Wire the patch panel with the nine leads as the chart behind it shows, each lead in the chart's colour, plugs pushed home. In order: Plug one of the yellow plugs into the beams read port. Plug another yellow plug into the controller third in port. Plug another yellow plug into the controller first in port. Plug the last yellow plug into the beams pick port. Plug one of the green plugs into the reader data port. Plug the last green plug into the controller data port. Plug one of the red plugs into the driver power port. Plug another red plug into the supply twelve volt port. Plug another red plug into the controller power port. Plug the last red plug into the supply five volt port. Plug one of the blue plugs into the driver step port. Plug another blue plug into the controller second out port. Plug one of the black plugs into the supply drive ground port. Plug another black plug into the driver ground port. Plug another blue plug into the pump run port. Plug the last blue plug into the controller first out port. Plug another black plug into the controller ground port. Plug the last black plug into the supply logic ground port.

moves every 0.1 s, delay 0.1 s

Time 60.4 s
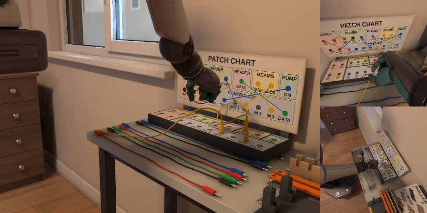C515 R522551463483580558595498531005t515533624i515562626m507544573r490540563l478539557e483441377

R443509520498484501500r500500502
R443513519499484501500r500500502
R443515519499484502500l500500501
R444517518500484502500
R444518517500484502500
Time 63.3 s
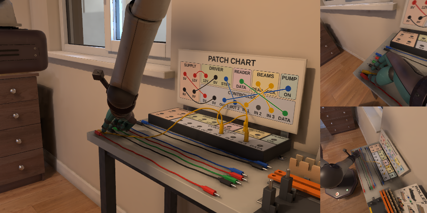C515 R458582481445577532550500587005t515533624i515561626m506544574r490540566l479539560e497474393

Re500507499
R498502500
R496500500
R494501502
R493500504
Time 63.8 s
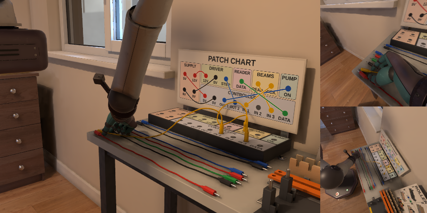C515 R457584481444576532550500587005t515533624i515561626m506544574r490540566l479539560e497476393

R493500506
R493500507
R492500506
R492500505t499499501
R494501502
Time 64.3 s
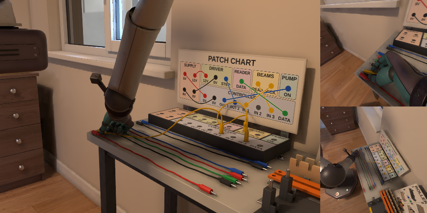C515 R454584484444576532549500587005t515533624i515561626m506544574r490540566l479539560e498477396

R497503501
hold
Rt499505500i501494500
hold
Rt498507500i500494500
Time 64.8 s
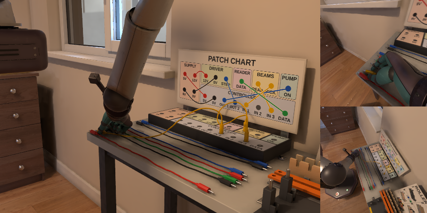C515 R454584484444576532549500587002t517534625i516559626m506544574r490540566l479539560e498477397

Rt498504499i500497499
Rt499508497i501493497m500500499r500500499l500500499
Rt499512495i502488495m501500497r500500497l501500497
Rt499514495i502487495
R499498500i502488496m500500497r500500497l501501497
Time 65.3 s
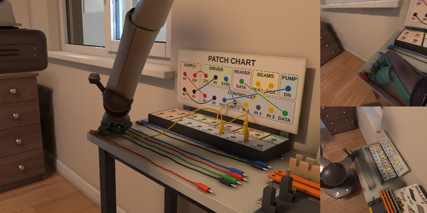C515 R454584484444576532549500587000t517536625i516557625m506544572r490540564l479539558e498477397

R499495499m500500497r500500497l501500497
R499494499m500500497l500500498
Rt500509497i501491497m500500497r500500497l500500498
Rt501506498i501494498m500500497l500501498
Rm500500497r500501498
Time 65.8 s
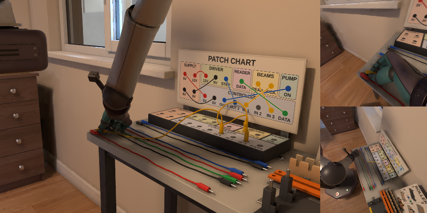C515 R453583484444577532549500587000t515536625i516557626m506544568r490540560l479540554e498475397

hold
R500498500r500501500
R504490502499502499500
R509480504499504497500
R521474511499508495500t501507498i500495498m500500501l500500501
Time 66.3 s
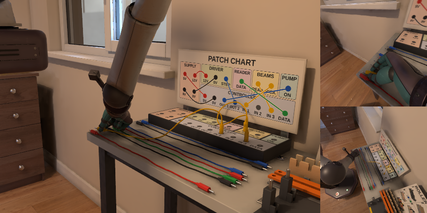C515 R455581484445577532551500586000t516536625i517557626m507544566r490541559l479540553e498474397

R531473517499511493500
R540478525500513492500
R545484529502514491500
R548490531506513491500t502507498
R548495531509511492500t502508498i501493498
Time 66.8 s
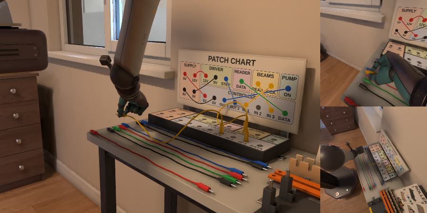C515 R473571496462582543566492575000t516536625i516557625m507544567r490541559l479540554e496459410

R547500528512509493500t502507498i501494498m500500499
R545504524513507495500t501508498i501493498
R539508517512506496500t500509498i501491498r499501499l500501499
R529511512510504498500t500508498i501493498m500500499r499501498
R517510506507502499500t500509497i501491497
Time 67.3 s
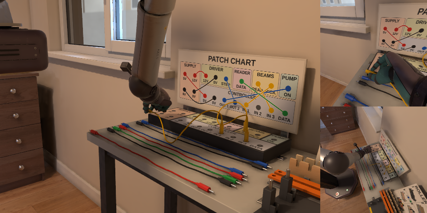C515 R491573507473576559572476565000t517536625i516557626m507544566r490542559l478541553e498469408

Rt500506498i501494498
Rm500500501r500500501
Rl501499501
hold
Ri501495498m500500501r500500501
R500501499t500506498l500500501
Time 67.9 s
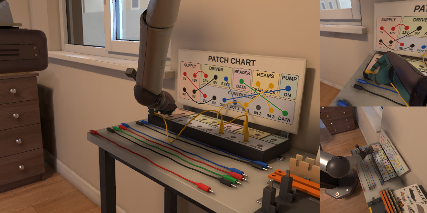C515 R494575508473573562572472563000t517536625i516557626m507544566r490542559l479541554e499476406

R500504500m500500501
R500505500r500500501
R500506500t500505499i500495499m500500501
Rt500504499i500496499m500500501r500499501l501499501
Rt499503499m500500502r500499501
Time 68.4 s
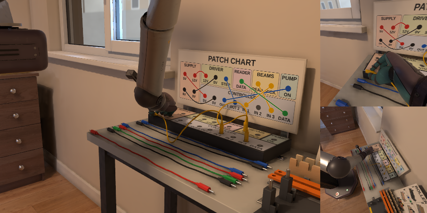C515 R495576508473573563572472563000t518537624i516559626m507544568r490542560l478541554e499477406

Rr500499502l501499501
Ri501495499m500500502l500500501
Rt498502500l500500502
R499501499499501499500t498503499i501494498m500500502r500500501
R503494495499502494500t498508498i501489497m499500500l501500500
R507486489498504488500t499512496i502486495m500500497r500501498l501501498
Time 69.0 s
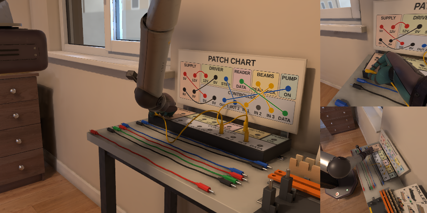C515 R495576508474574563573472563000t517536625i516559626m507544571r490540563l478539557e499477406

R512480484497505483500r500500497
R514479482496507480500t500510497i501491497m500500497r500500497l500500498
R516481483495507479500t501511497i502490497m500500497r500500497l500500498
R517482483495508479500t501512496i502489496m500500497l500500498
R518482482495508479500t501513496i502487496m500500497r500501497l500501498
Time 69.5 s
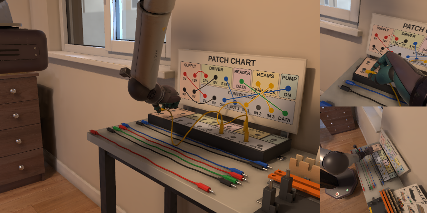C515 R501570502498580560569458559000t516535625i516557626m506544567r490541559l479540554e498467408

R519482481494509479500m500501497l500501498
R520482481493509480500
R522482481493510480500r500501499l500501499
R524483480492510481500
R525483480491511482500
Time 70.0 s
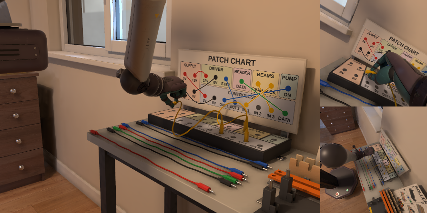C515 R513561492534580549560441554001t516536625i516557626m507545563r490542556l478542551e496458412

R527482479490511482500t501511496i502489496r499501499e496488507
R529482479490511483500t501513496i502488495e496489506
R531482478489511484500t501512496i502489496e496488505
R533482478488511485500t500508498i501493498
R535482478486511487500t500507498i501494498m500499502r500500502l501499501
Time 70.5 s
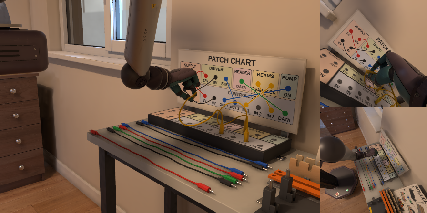C515 R525554483559574532553435555001t516535625i516557626m507545563r490543556l478542551e495454414

R537483477484511488500r500499502l501499502
R539484477483511491500m500499503r500499503
R539486478482510493500
R540488479480508496500i501493498e491481509
R538492481479506498500t501509497i501492497e491483509
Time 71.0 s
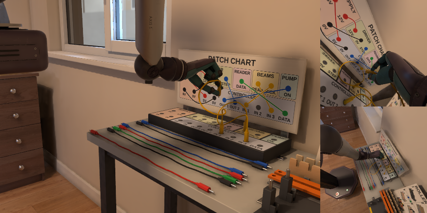C515 R543547473574567504551440561001t516535625i516558626m507544566r490542559l478541553e491445419

R536495483478503501500t501510497i502490497m500501499r500500499e491485510
R534500485478502503500t501511497i502489497m500501498r500501498l500500499e492488513
R531504487478500505500t501512496i502488496l500501498e494492514
R527510490478498506500t501513496i502487495m500500498r500501498
R523517492479495507500
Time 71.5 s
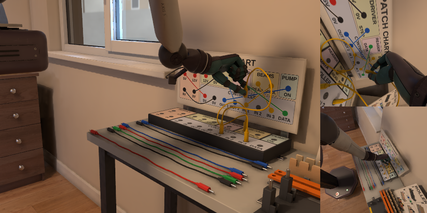C515 R561546464572565476555467576000t516536625i516557626m507545564r490543557l478542552e488439425

R520524494480494508500
R516533496482494508500
R511539498485494507500
R506539499490495506500
R502533499
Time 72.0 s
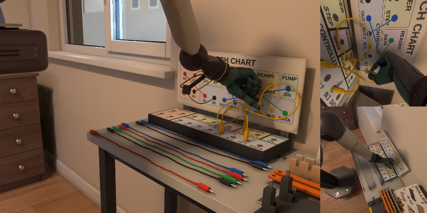C515 R569560462568564463550496586000t516536625i516557626m507545563r490543556l478542551e489447433

R500521499498498501500e507519501
Rt499510497i501491497e504510498
R500502500500500500500t499507498i500494498
R499500500m500500502r500499501l501499501
Rr500499502l501499502
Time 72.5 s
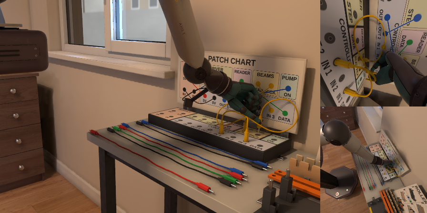C515 R569567461567564463548500588001t516536625i516558626m507545563r490543556l478542551e491452433

Ri501493498m500499503r500499502
R499500499501500499500
R497503500504500496500
R496506500505500495500
R497506500
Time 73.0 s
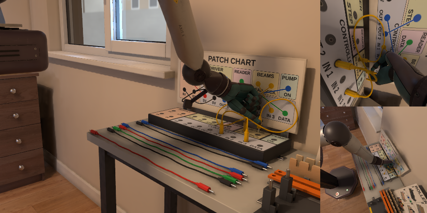C515 R569568462569563465549495587000t515536625i516558626m507544566r490542559l479541553e492454432

R499504499502500498500r500500501l500500501
R499504499
R499503499
R499502499t500509497i501491497r500500499l501500500
R500501499t501510497i502490497m500501499l501500499
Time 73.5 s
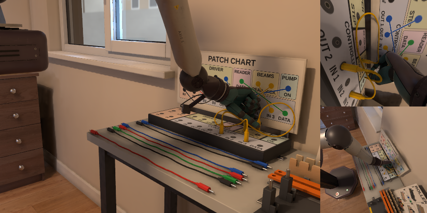C515 R568570462570563466549493587000t515536625i516558626m507544566r490542559l478541554e493456431

Rt501511497i502489497m500501498r500501498l500500498
Rt501512496i502488496m500501498r500501498
Rt501513496i502486495m500500498l500501498
Rt502518494i503481493l500501499
R499501498t503529487i505471486l501500500
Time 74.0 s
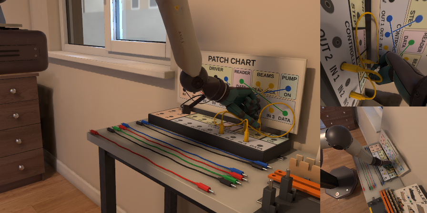C515 R568570462570563466549493587000t515536625i516558626m507545564r490543557l478541552e493456431

R498502498t504535483i507466481
R498505497t504535482i507465480
R498509497r500500499l500501499
R498511496
R497513496
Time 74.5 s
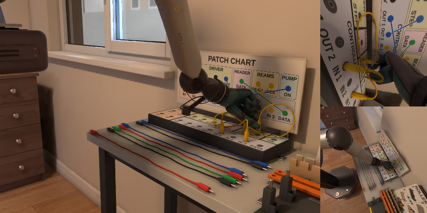C515 R568571462570563466548492587000t514538624i516557626m507545564r490543556l478542551e493458431

R497512496
R497511496
R497510496
hold
R497509496
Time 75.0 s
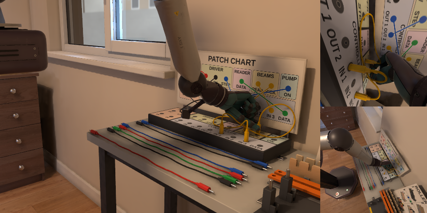C515 R568573462571562467548492587000t512539624i516558626m507545564r490543556l478542551e494459431

hold
hold
R497509495
hold
R496510494
R497508494
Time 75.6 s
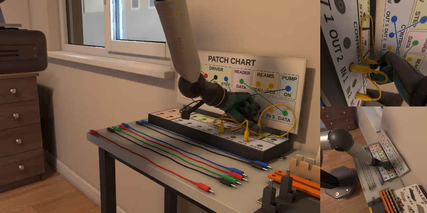C515 R568574462571562467548492587000t512539624i516558626m507545564r490543556l478542551e494460431

hold
hold
R499503497t507529486i507467483l500500501
R501498500t505515494i503481492m500500502r500499502l501498502
R501495501t503498499i500498498m499499507r500498507l501499505
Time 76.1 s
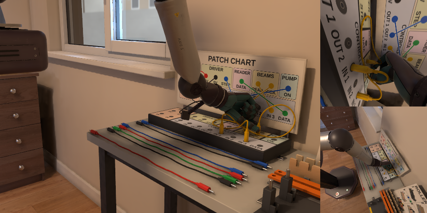C515 R568573462570563467548492587000t512538624i516558626m507545564r490542557l478542552e494459431

R499492501t503493501i500505500m499499509r500498509l500498505e499494499
R493485503t502493501i499506500l500499503
R489480504t501494501m500500504l500500502
R490484504t500497500m500500502l500500502
R495492502t500500499i500500499r500500501
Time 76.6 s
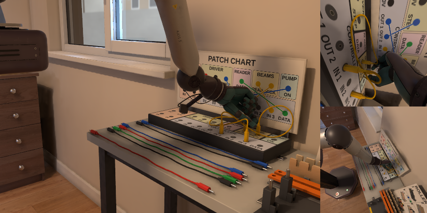C515 R566569463570563466548493587008t515530625i515563626m506543573r490540565l478540557e493455431

Rt500501500i500499500
Rl500500501
hold
R499498500t500502500i500498500l501499501
R499488498501499501500
R498474495502498502500i500499500
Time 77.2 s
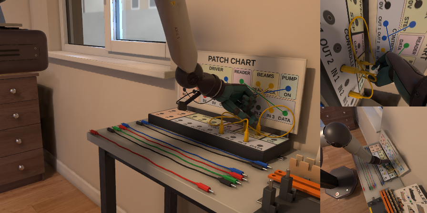C515 R565567463570563466548493587007t515531625i515562626m506543574r490540566l478540559e492453432

R496461485504496504500
R491455474506493507500e489457450
R485461461508492509500e488461431
R480472451508493510500e486471422
R474488446506496509500
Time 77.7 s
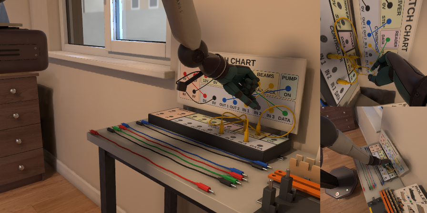C515 R563553456567570475543491590005t515532624i515561626m506543574r490540566l479539559e488438417

R472500445504499507500
R470512447501503505500
R470520449499507504500
R470526452497511502500e502507490
R472529455495514500500e508512500
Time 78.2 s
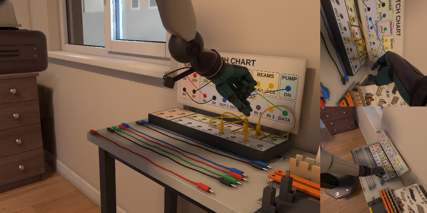C515 R551554432560577479544491589005t515532625i515561626m506543574r490540566l479539559e484433394

R474532460493516499500e513518509
R477533465492518498500e517524516
R481536471492519497500
R484536476492519496500
R488535482493516496500
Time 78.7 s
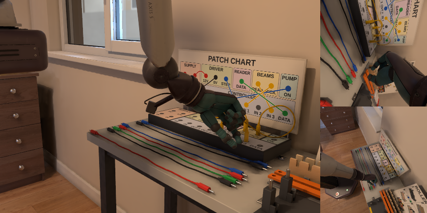C515 R540570413552573456566497575005t515532625i515561626m506543574r490540566l479539559e491446398

R492532488494511497500
R495522494496506498500
R497511498
hold
R499500500500501500500
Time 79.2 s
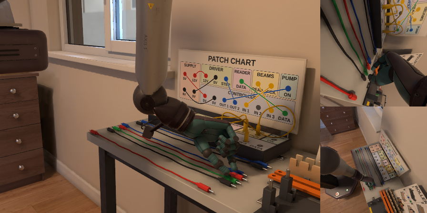C515 R537580409548568445575500566005t515532625i515561626m506543574r490540566l479539559e495455403

hold
hold
R493501507500498500500e501503500
R487503513500497500500e502506503
R487508512500497500500
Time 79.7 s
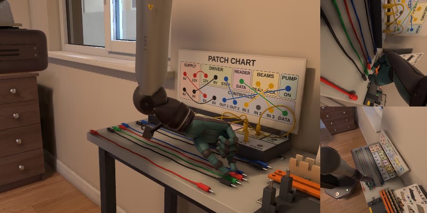C515 R536580409548568445576500565005t515532625i515561626m506543574r490540566l479539559e495456403

R493511507
R497509502
R499505500
R497502496
R496501493
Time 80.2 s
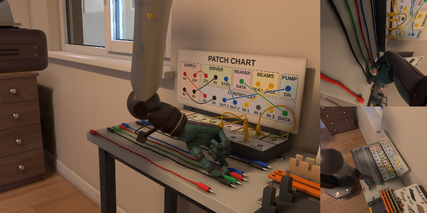C515 R533584412549568446574500567005t515532624i515561626m506543574r490540566l479539559e496460404

hold
hold
R502499498
R505499497
R507499496
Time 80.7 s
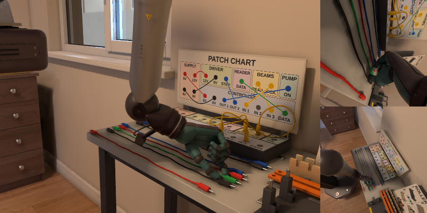C515 R533584411549568446574500567005t515533624i515561626m506543574r490540566l479539559e496460403

R506499495
R505499494
R504499494
R502501496
R501503498
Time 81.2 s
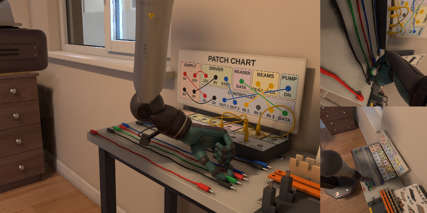C515 R536584408549568446574500567005t515533624i515561626m506543574r490540566l479539559e496460402

R499503499
hold
hold
Rt501505500i501495500
hold
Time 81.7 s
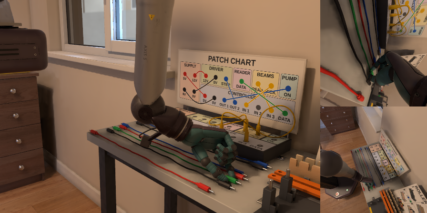C515 R536585408550568446574500567005t515533624i515561626m506543574r490540566l479539559e496460402

Rt501505500i501494500
Rt500501499i500496499
Rt500506498i501493497m500500499r500500499
Rt501510497i502489496m500500497r500500497l500500498
R498501499t501512496i502486495
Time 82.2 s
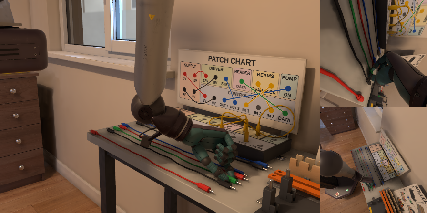C515 R536585408550568446574499567001t515536624i516559626m506543574r490540566l479539559e496460402

R498497499m500500497r500500497l501500497
R498494499m500500497r500500497
R499493499t502509497i502489496m500500497l501501497
Rt501506498i501493498m500500497r500500497
Rt501505499i501495499m500500497
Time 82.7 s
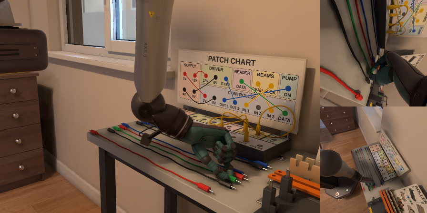C515 R536583408549568446574500567000t515536624i516558626m506544569r491540562l480539555e496459402

Rm500500497r499501498l499501499
Rm500500499
R499499501r499502499
R498493505500497498500e499498498
R497486512501495495500e498496498
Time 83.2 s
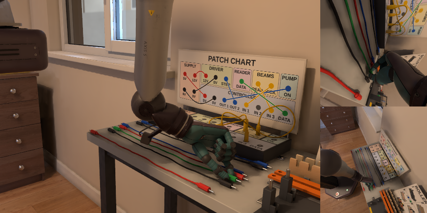C515 R536583408549568446574500567000t515536625i516558626m506544566r490541559l478541553e496458402

R497478520502491491500
R498473526503489488500
R499467531504488487500
R501463532504489487500t501507498i501493498
R504459533505491488500t501508497i501492497m500500499e495482505
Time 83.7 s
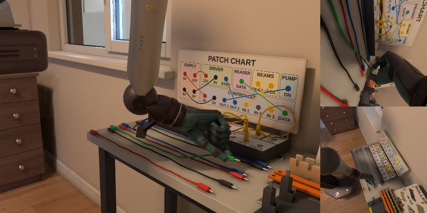C515 R536572419566561457562487577000t515536625i516558626m506544566r490542559l478541553e495454404

R508458534507494490500t501509497i501491497m500500498r500500499l501500499
R514463536508500493500t501508497i501492497m500501498r500501498
R520473538509505497500t501505498i501495498
R523494536508510501500m500500501r500500501
R523515532507513504500t501506499l500500501e507517518
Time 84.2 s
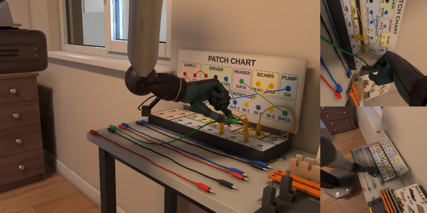C515 R542556435574558465558472576001t515536624i516558625m506545565r490543557l479541552e493447409

R519532524505512505500e511532516
R514539517503510505500t501508498i501493498e511537515
R508538510502507504500t501509498i501492498m500500499r500500499l500500499e509535513
R504532506t501510497i501491497m500500498r500501498e507531509
R501521503501502501500t501510497i501489497l500501498e505522503
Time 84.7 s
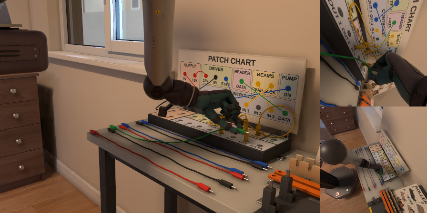C515 R549569444564565458571472565000t515536624i516558626m506544566r490542559l478541553e496459414

R500510501t501507498i501492498m500500498r500501498e502510503
Rt501505498i501495498m501500500r500499500l501500500e501504500
Rm500500502r500499501l501499501
Rr500499502l501499502
hold
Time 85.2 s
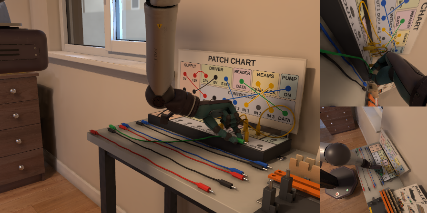C515 R550575444562566457572472563000t515536624i516558625m507545564r490542557l478541552e497464415

Rt501504499m500500501r500500501
R499502499i500495499m500499502r500500501l500500501
R499504499t500504499
R499505499r500500501
R499504500i501496499m500500501l501500501
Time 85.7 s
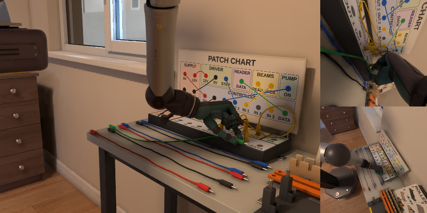C515 R550576444562565457572472563000t515536624i516558626m507544567r490542559l478540554e498465415

Rt501503499r500499501
Ri501496499m500500502r500499502l500499502
R499502499t502502500i500496499
Rm500500502r500500502
Ri500496499l501500501
